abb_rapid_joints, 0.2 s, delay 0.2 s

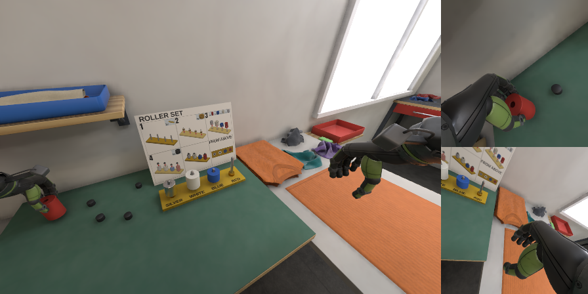R joints 89 76 -49 127 -93 96 -136, 378 -298 231, -1 0 -100, 100 9 -1, 49, tips 14 15 124, 21 79 125, 4 79 125, -13 80 122, -28 81 110. L joints 109 91 -107 95 69 -60 35, 447 574 72, 1 1 -100, -89 -45 -1, 41, tips 15 -17 124, 22 -72 125, 4 -74 125, -12 -65 121, -28 -69 109. Torso joints 352. Base. Head 0 32. Camera 110 1 494, 85 0 -52, 0 -100 0
T_ROB_R: MoveAbsJ [88.6,76.4,-49.5,127.3,-92.5,95.5,-136.1], vmax, fine, tool0;
T_ROB_R: g_MoveTo 49.3;
T_ROB_R: Set_thumb [14.5,14.7,124.2];
T_ROB_R: Set_index [21.4,79.1,125.3];
T_ROB_R: Set_middle [3.6,79.0,125.2];
T_ROB_R: Set_ring [-12.8,79.7,121.7];
T_ROB_R: Set_little [-27.8,81.3,109.7];
T_ROB_L: MoveAbsJ [108.9,91.5,-107.4,94.8,68.7,-59.7,35.5], vmax, fine, tool0;
T_ROB_L: g_MoveTo 41.4;
T_ROB_L: Set_thumb [15.1,-16.6,124.4];
T_ROB_L: Set_index [21.8,-72.2,125.4];
T_ROB_L: Set_middle [3.5,-73.8,125.1];
T_ROB_L: Set_ring [-12.5,-65.3,121.5];
T_ROB_L: Set_little [-28.0,-68.7,109.5];
Set_torso [351.6];
Set_base [0.0,0.0,0.0];
Set_head [0.1,31.5];

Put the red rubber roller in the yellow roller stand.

T_ROB_R: MoveAbsJ [89.8,76.8,-51.1,127.4,-92.4,94.9,-136.1], vmax, fine, tool0;
T_ROB_R: g_MoveTo 49.6;
T_ROB_R: Set_thumb [14.5,14.5,124.3];
T_ROB_R: Set_index [21.3,78.9,125.3];
T_ROB_R: Set_middle [3.6,78.6,125.2];
T_ROB_R: Set_ring [-12.7,79.5,121.8];
T_ROB_R: Set_little [-27.7,81.1,109.7];
T_ROB_L: MoveAbsJ [118.5,97.7,-111.3,109.4,66.2,-67.9,38.8], vmax, fine, tool0;
T_ROB_L: g_MoveTo 26.5;
T_ROB_L: Set_thumb [17.2,-46.7,116.4];
T_ROB_L: Set_index [20.7,-54.2,120.5];
T_ROB_L: Set_middle [4.3,-64.4,122.7];
T_ROB_L: Set_ring [-12.4,-64.4,121.3];
T_ROB_L: Set_little [-28.0,-69.2,109.4];
Set_torso [352.5];
Set_base [-0.1,0.2,0.0];
Set_head [0.3,31.6];
